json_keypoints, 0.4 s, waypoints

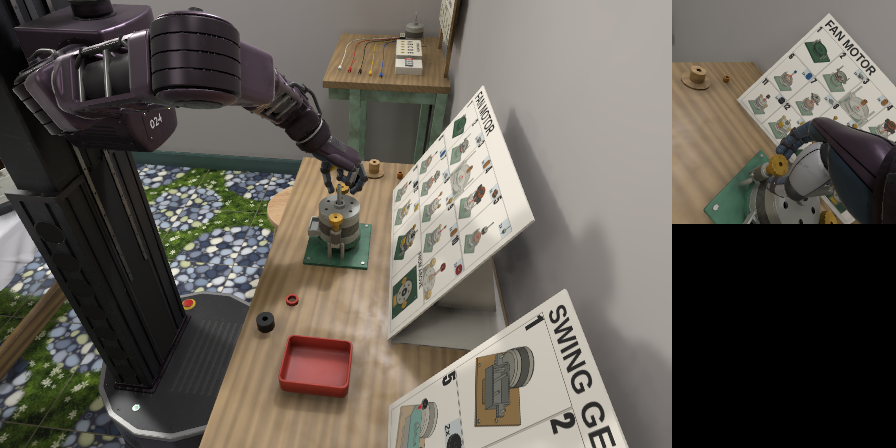R 472 -32 108, 0 0 -100, 99 17 0, 28, tips 11 19 105, 20 60 105, 7 60 106, -8 35 48, -19 34 43. Base. Camera 543 -719 578, -9 77 -63, 99 12 0
{"arm": {"points": [472.2, -31.2, 228.4, 447.9, -35.7, 108.6, 495.6, -27.4, 108.3], "thumb": [11.2, 18.9, 104.5], "index": [19.9, 59.6, 105.2], "middle": [6.9, 60.2, 105.7], "ring": [-7.8, 34.6, 47.9], "little": [-18.6, 34.4, 43.4]}, "base": [0.0, 0.0, 0.000]}

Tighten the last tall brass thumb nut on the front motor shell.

{"arm": {"points": [471.7, -31.3, 229.1, 448.6, -39.1, 109.1, 495.3, -23.6, 109.2], "thumb": [12.2, 18.3, 104.5], "index": [19.9, 60.1, 105.2], "middle": [5.9, 60.7, 105.7], "ring": [-8.3, 33.6, 52.8], "little": [-17.7, 32.3, 47.7]}, "base": [0.1, 0.2, 0.000]}
